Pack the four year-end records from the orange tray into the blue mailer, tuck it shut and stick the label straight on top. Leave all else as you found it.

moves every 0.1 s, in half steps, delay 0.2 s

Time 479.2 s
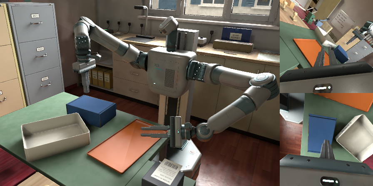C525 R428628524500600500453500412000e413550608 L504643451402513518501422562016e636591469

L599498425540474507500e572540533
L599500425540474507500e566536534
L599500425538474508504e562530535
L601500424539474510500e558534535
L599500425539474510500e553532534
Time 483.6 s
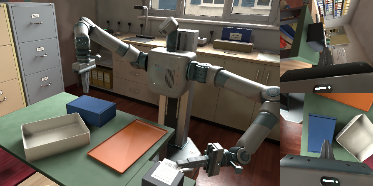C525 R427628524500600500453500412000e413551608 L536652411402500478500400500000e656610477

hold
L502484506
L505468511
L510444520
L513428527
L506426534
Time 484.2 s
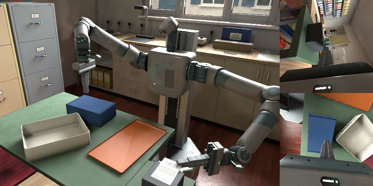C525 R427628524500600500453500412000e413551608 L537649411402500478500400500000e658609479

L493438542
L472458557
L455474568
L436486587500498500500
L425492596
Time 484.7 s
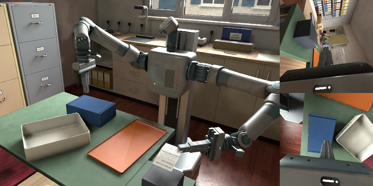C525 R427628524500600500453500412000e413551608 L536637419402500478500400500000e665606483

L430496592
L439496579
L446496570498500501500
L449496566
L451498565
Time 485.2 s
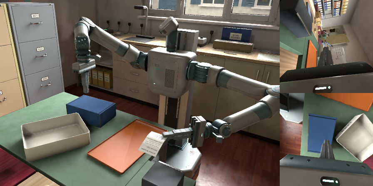C525 R427628524500600500453500412000e413551608 L523636435403501477500400500000e664611483

L451496565500500500500
L451496565
L441496576500498500500
L429496590
L420498600
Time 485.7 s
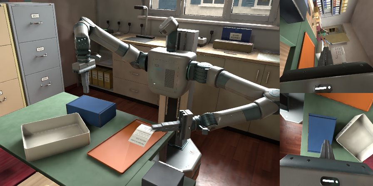C525 R427628524500600500453500412000e413551608 L512635449403500477500400500000e659614479

L418498605499498498500
L416498606499496498500
L417498608e362482449
L417498608e355490452
Re500494494 L417496608500498500500e343494461
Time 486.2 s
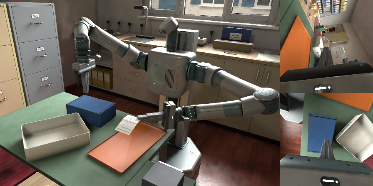C525 R427628524500600500453500412000e413551608 L496635469403500475500400500000e641609469

Re502498495 L415498609e334504469
L415496609e327510480
L417496608500498500500e325510490
L417494608e322512504
L417496608500498500500e321518517
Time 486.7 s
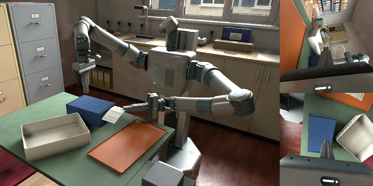C525 R427629524500600500453500412000e413550608 L478635492404500474500400500000e607608461

L417496608e325522531
L417496608500498500500e329524542
L417494608e335522555
L418494610500498500500e342522563
L420496606e354520571
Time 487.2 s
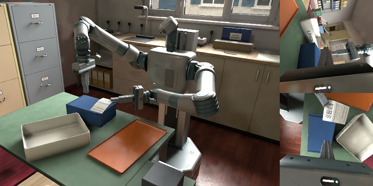C525 R427628525500600500453500412000e413550608 L460634514404500472500400500000e570612465

L429496596e376516571
L440498581e401516564
L459504558e435516546
Re498508494 L474514537501500502500e458518530
L488514518e479512517
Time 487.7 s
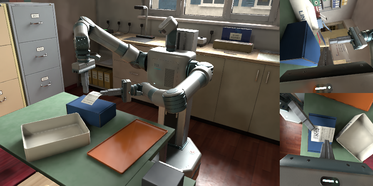C525 R427628525500600500453500412000e413550608 L442634537404500471500400500000e537616481

Le492510508
L502500504500500500500
hold
hold
hold
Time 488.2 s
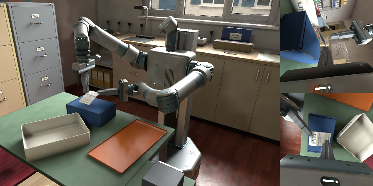C525 R427629525500600500453500412000e413551608 L440636540404500471500400500000e534618483

hold
hold
L504498498
L506498498
hold
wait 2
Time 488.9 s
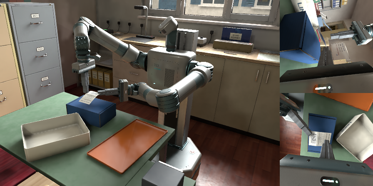C525 R427628525500600500453500412000e413551608 L440636540404500471500400500000e534618483

L503508501506500498500
R503500501 L503520503512500493500
R503518501 L503530503520500490500
R501540502 L503534503523500488500
R501568502 L503532503523500488500
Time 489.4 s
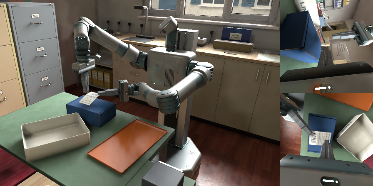C525 R427629525500600500453500412000e413551608 L440638540404504471497400496000e535619483

R501584502 L503528503520500490500
R501584502
R501572502 L504506500506500498500
R501552502
R503534501
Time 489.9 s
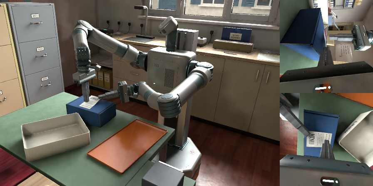C525 R426644525500600500453500412000e410555606 L440644541405514472490402482000e536624482

R503518501
hold
hold
hold
L503498501500500500513
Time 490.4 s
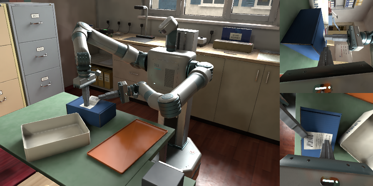C525 R426649525500600499453500412000e409558605 L440644541405515472490402482000e537624482

hold
L503498501
hold
L512498504
L529494508e505494496
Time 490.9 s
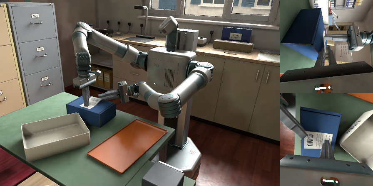C525 R426649525500600499453500412000e409558605 L440644541405515472490402482013e537624482

L547490513500500500503
L557482513
R503498501 L558470511500500500514
R503484503 L553454502
R508474508 L544444497500500500510e517464482
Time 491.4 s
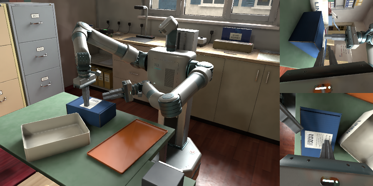C525 R426649525500600500453500412000e409558605 L449642543405515472490402482030e538623481

R511472517 L538444493e515454485
R518478527 L528456495e513464488
R523488540 L516474498
R524500542e491502525 L506488500
R518512534
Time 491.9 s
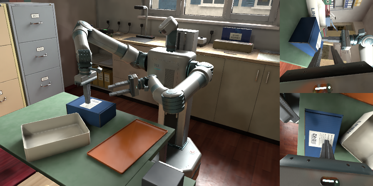C525 R429645529500600500453500412000e409556609 L456632542405515472490402482040e540616479

R513520521
R508526510
R506524504
hold
R503506501
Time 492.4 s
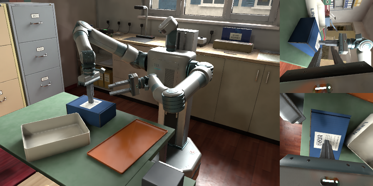C525 R431649533500600500453500412000e408557612 L456632542405515472490402482040e540615479

hold
R503496501
R503482501
R505472507
R511468515
R516478528
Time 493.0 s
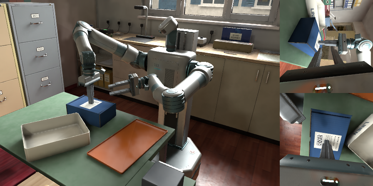C525 R431649533500600500453500412000e408557612 L456632542405515472490402482040e540615479

R523488540
R524500542
R521512535
R514522523
R506528510
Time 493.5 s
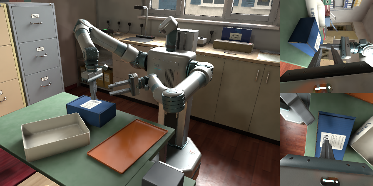C525 R434646540500600499453500412000e408555617 L456632542405515472490402482040e540615479

R504524505
R503514501
hold
R503504501
hold
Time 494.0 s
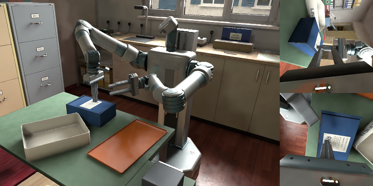C525 R435650542500600499453500412000e407556618 L456632542405515472490402482040e540615479

hold
R503482501
R502458504502500499512
R500428515500500500500e505484528
R498412531500500500534
R492410555
R488416572500500500513 L503498501
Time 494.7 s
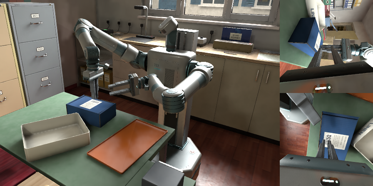C525 R435643543500600500453500412027e408554620 L456632542405515472490402482040e540615479

R489432574
R491448562
R496470538
R499484518
hold
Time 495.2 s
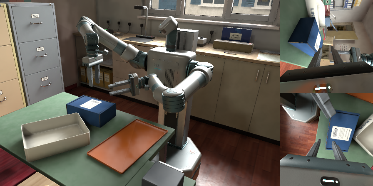C525 R433628556501600499453499412050e408552637 L456632542405515472490402482040e540615479

hold
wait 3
R504498500
R506498498
hold
hold
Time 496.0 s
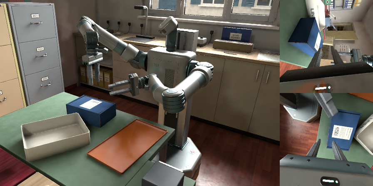C525 R432627557500600500453500412050e408552639 L456632542405515472490402482040e540615479

hold
hold
hold
hold
hold
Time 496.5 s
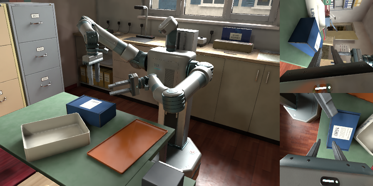C525 R433627557500600500453500412050e409552639 L456632542405515472490402482040e540615479

hold
hold
hold
hold
hold
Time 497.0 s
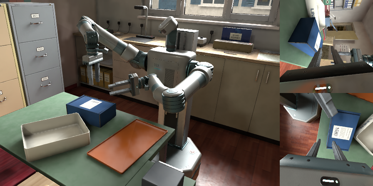C525 R433627557500600500453500412050e409552639 L456632542405515472490402482040e540615479

done
